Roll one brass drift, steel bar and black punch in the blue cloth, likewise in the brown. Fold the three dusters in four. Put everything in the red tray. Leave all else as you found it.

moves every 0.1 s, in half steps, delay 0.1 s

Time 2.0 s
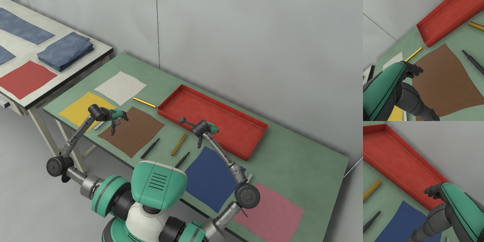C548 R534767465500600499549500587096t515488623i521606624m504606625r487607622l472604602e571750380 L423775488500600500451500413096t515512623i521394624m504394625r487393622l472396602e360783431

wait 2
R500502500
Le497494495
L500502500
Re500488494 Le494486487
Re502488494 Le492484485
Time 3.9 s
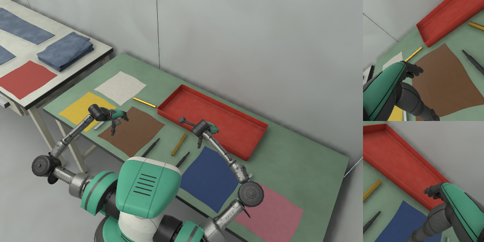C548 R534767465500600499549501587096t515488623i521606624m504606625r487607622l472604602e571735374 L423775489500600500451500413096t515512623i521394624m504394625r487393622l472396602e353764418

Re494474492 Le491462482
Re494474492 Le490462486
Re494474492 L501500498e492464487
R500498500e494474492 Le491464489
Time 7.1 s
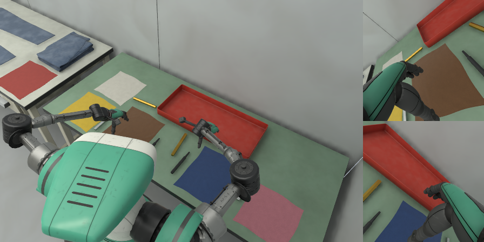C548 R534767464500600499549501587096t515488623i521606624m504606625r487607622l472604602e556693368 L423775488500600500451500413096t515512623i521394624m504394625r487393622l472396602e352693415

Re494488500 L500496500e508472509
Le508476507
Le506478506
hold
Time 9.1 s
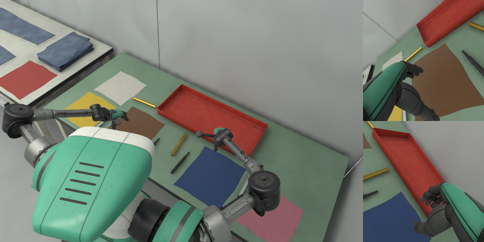C548 R548765452500600500511500599043t515518624i521576626m504576625r488576622l473578609e567686353 L423775488500600500451500413096t515512623i521394624m504394625r487393622l472396602e355685419

R548492459500460500500t500499500i500498500m500498500r500498500
R548494459500460500500t500499500i500499500m500499500r500497500l500499500
R549492462500462500500t501512498i500492499m500495500
R549492462500460500500t500501500i500499500m500498500
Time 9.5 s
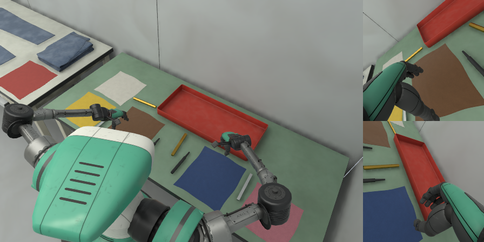C548 R558764444500600500484500599036t515521624i521572625m504573625r488573622l472574609e572686343 L423775488500600500451500413096t515512623i521394624m504394625r487393622l472396602e355684418

R550492460500460500500t500507499i500496500m500498500
R548494459500460500500t499495501i500503500m500501500
R548494459500460500500i500502500
R548494459500460500500
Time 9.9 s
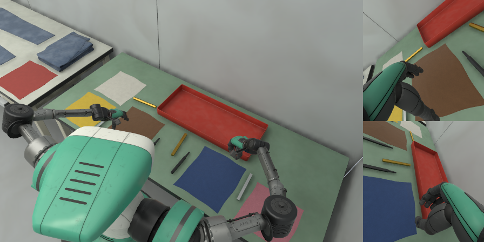C548 R568762436500600500458500591030t515525624i521569625m504571625r488572622l472574609e575691335 L423775488500600500451500413096t515512623i521394624m504394625r487393622l472396602e355684418

R550492460500460500500e501506492
R547492461500462500500
R547492461501462498500
R544494462501462498500
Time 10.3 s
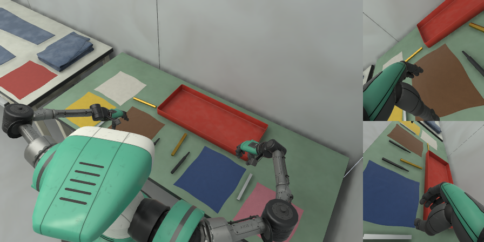C548 R577761428499600500435499576034t515523624i521571625m504571625r488572622l472574609e575693333 L423774488500600500451500413096t515512623i521394624m504394625r487393622l472396602e355684418

R541494465500466500500
R535496472498470499500
R526496479498478499500
R518496485498484499500
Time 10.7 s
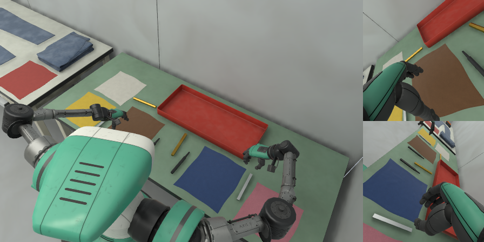C548 R585760422500600501419499559034t515522624i521571625m504571625r488572622l472574609e575695335 L423774488500600500451500413096t515512623i521394624m504394625r487393622l472396602e355684418

R509498492
hold
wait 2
L497498501
L492498504501500503500
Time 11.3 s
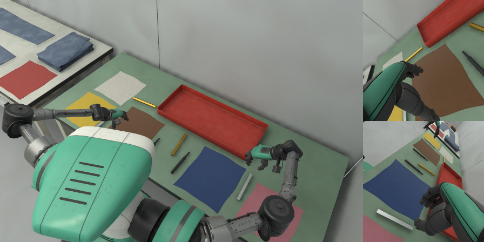C548 R587760420500600500417500555034t515522624i521571625m504571625r488572622l472574609e574695337 L423774488500600500451500413096t515512623i521394624m504394625r487393622l472396602e355684418

L482496509503500505500
L473494512504502508500
L461492516505502510500
L453492520508502513500e489500490
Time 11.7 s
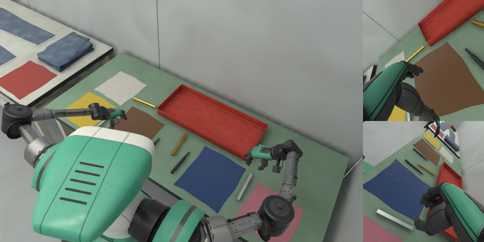C548 R587760420500600500417500555034t515522624i521571625m504571625r488572622l472574609e574695337 L420774490497600502451500413096t515512623i521394624m504394625r487393622l472396602e354685417

L446492524509500516500e486500485
L439492524509502518500e484502484
L432492521506502519500e484508480
L428492520506504519500e482512477
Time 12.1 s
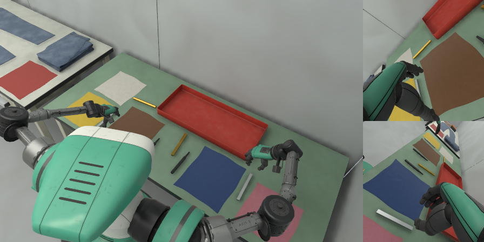C548 R587760420500600500417500555034t515522624i521571625m504571625r488572622l472574609e574695337 L409772495486599508450500413096t515512623i521394624m504394625r487393622l472396602e352685415

L427496517506504521500
L427500515505504523500
L430504512502506524500e488524479
Re500498500 L436508508501508523500e491536478
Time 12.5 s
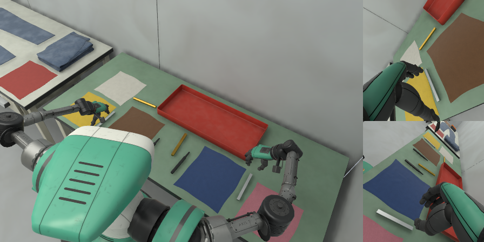C548 R587760420500600500417500555034t515522624i521571625m504571625r488572622l472574609e574695337 L393771499473595512448496415096t515512623i521394624m504394625r487393622l472396602e349688410

L444516504499512523500e492542480
L454516505498516525500e497544484
L464530500494518525500e503550491
L480528502493520521500e510552497
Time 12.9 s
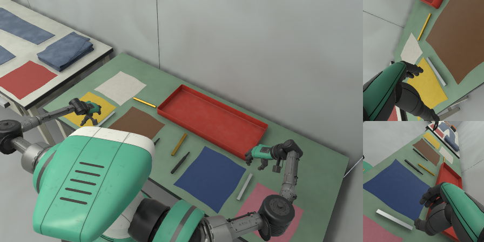C548 R587759420500600500417500555034t515522624i521571625m504571625r488572622l472574609e574694337 L381774500459590514443486419096t515512623i521394624m504394625r487393622l472396602e347695407

L494530504490520516500e515554501
L506530513490516511500e523562506
L521530520489512502500e535568514
L538528525485512493500e547570522
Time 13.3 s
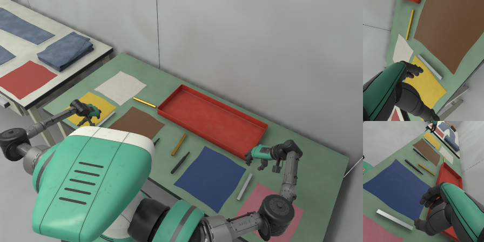C548 R587760420500600500417500555034t515522624i521571625m504571625r488572622l472574609e574694337 L378780501450585514436474428096t515512623i521394624m504394625r487393622l472396602e350706407

L561528527486514487500e558568528
L589524530485518482500
L618514532486522478500
L649500534488526473500
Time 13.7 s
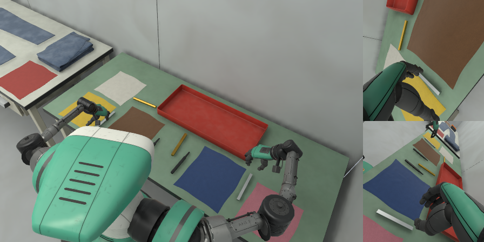C548 R587759420500600500417500555034t515522624i521571625m504571625r488572622l472574609e574694337 L390786506457590509427471438096t515512623i521394624m504394625r487393622l472396602e361720412

L675486532492530468500
L693466529496534467500
L700448521498536468500
L702432514500540468500
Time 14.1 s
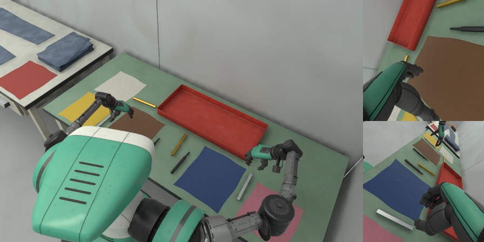C548 R587760420500600500417500555034t515522624i521571625m504571625r488572622l472574609e574694337 L425785512479597508411484456096t515512623i521394624m504394625r487393622l472396602e382726423

L699418504503542472500
L692406495506542475500
L679402482508542477500
L663408467506542481500
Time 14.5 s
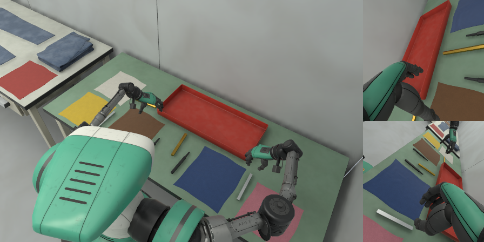C548 R587760420500600500417500555034t515522624i521571625m504571625r488572622l472574609e574694337 L467769513501599512401503484096t515512623i521394624m504394625r487393622l472396602e406722432

L642428449503546491500
L612460432497548501500e578450507
L576492426493546508500e563456502
L542514432491540514500e547466497
